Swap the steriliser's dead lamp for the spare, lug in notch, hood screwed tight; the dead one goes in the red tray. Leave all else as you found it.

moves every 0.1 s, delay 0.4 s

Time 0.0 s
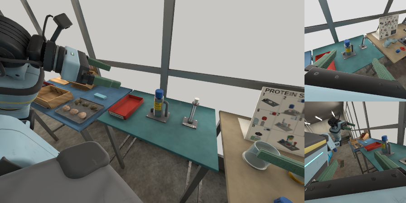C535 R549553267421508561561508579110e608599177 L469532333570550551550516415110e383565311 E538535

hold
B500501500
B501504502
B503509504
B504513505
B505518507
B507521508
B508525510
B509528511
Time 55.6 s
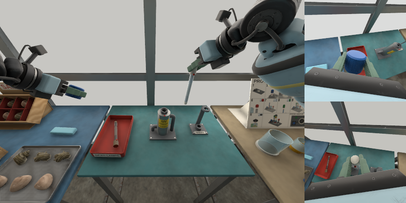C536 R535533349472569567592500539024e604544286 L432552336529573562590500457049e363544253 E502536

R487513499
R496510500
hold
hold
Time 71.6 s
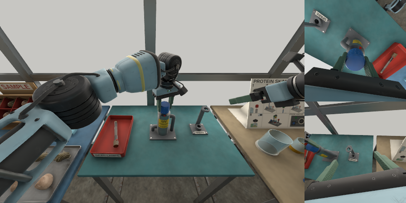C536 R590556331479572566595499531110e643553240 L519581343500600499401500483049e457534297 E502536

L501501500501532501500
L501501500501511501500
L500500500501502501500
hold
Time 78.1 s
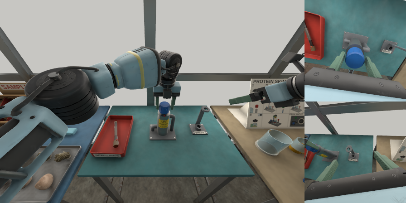C536 R590557331479572566595500531110e643553240 L519580343500600500600500504060e458530296 E502536

L501499500500483500500
L500499500500489500500
hold
hold
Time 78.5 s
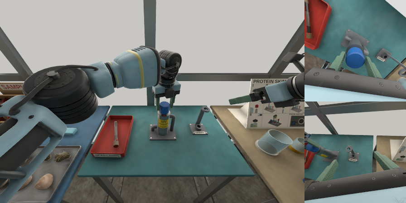C536 R590556331479572566595500531110e643553240 L519579343500600500593500536060e458527295 E502536

hold
L500500500500493500500
L500500500500484499500
L500500500500481499500
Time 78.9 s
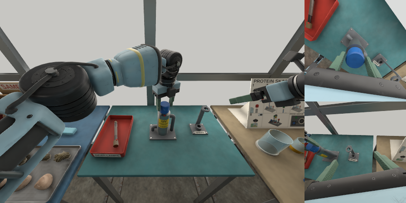C536 R590556331479572566595500531110e643553240 L519579343500600500589500546060e458527295 E502536

L500500500500481500500
L500499500500481500500
L500499500500481500500
L500500500500481500500
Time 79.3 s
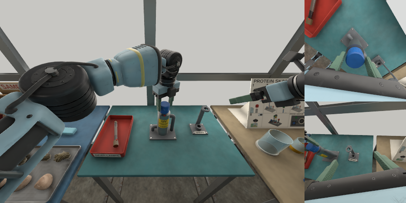C536 R590556331479572566595500531110e643553240 L519579343500600500581500558060e457527295 E502536

L501500500500481499500
L500499500500481499500
L500499500500482500500
L500500500500482500500
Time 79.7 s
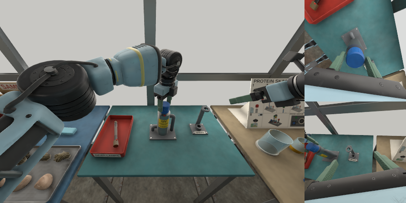C536 R590556331479572566595500531110e643553240 L519579343500600500561500579060e458526295 E502536

L500500500500481500500
L500500500500481499500
L500500500500481499500
L500500500500481500500
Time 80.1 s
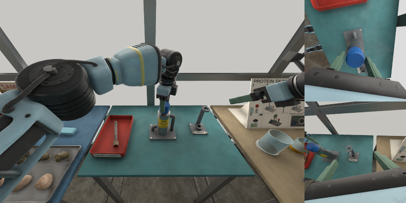C536 R590556331479572566595500531110e643553240 L519578343500600500536500593060e458526295 E502536

L500500500500482500500
L500501500500483500500
L500503500500485499500
L500506500499491499500
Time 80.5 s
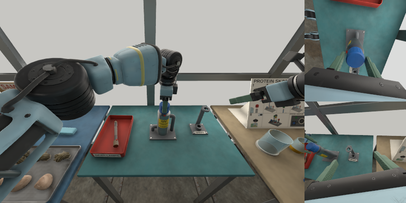C536 R590556331479572566595500531110e643553240 L519578343500600500507500600060e458525295 E502536

L500508500499501500460
L500505500500523501460
L500502500501543501460
L500500500501552501490
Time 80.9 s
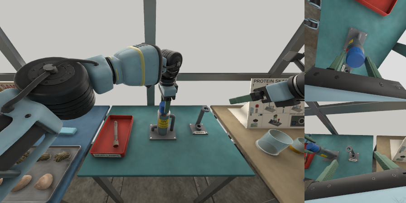C536 R590556331479572566595500531110e643553240 L519579343500600500483500599060e458526295 E502536

L500500500501553501490
L500500500501554501490
L500500500501554501500
L500500501501554501500
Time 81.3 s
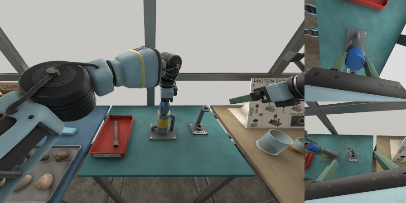C536 R590556331479572566595500531110e643553240 L519581343500600500525500597050e458528295 E502536

L501500501501553501500
L501501501501553501500
L501501501501553501500
L501501501501554502500
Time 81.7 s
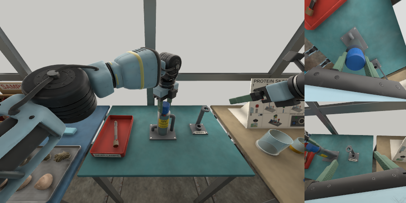C536 R590556331479572566595500531110e643553240 L519581343500600500588500548050e457529296 E502536

L501501501501554502500
L502501501501554501500
L502501501501553501500
L502501501502553501500
